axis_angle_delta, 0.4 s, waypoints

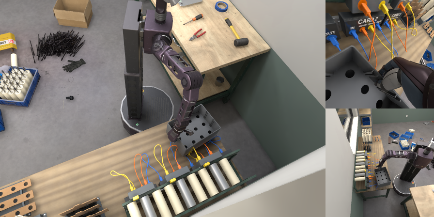R 217 -549 866, 30 26 -92, -67 -63 -39, 0, tips 12 34 104, 17 47 105, 2 47 105, -11 43 103, -23 43 92. Base. Camera 55 -1106 2232, 4 49 -87, 100 6 8

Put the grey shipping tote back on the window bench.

position: 0.8 -1.7 0.3; rotation: 0.10 -0.18 -0.98 9.2; gripper: 0.0; thumb: -0.2 3.3 -1.9; index: -0.1 -2.5 -1.4; middle: 0.2 -1.0 -0.5; ring: 0.1 -0.5 -0.2; little: 0.0 0.0 0.0
base: 0.0 0.0 0.0
